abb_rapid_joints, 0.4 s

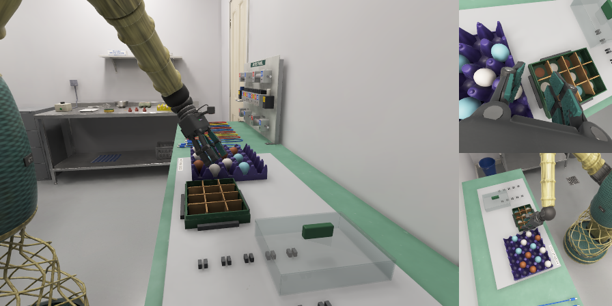R joints 137 24 40 115 -92 -70 -56, 741 -173 120, 41 -43 -80, -72 -70 0, 50. Torso joints 545. Base. Camera 521 -870 355, 35 89 -30, 93 -36 0
MoveAbsJ [137.2,23.5,40.0,115.1,-91.9,-70.3,-55.9], vmax, fine, tool0;
g_MoveTo 50.0;
Set_torso [545.4];
Set_base [0.0,0.0,0.0];

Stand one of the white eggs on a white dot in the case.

MoveAbsJ [137.8,26.3,39.3,121.2,-112.1,-58.4,-66.5], vmax, fine, tool0;
Set_base [0.1,0.0,0.0];
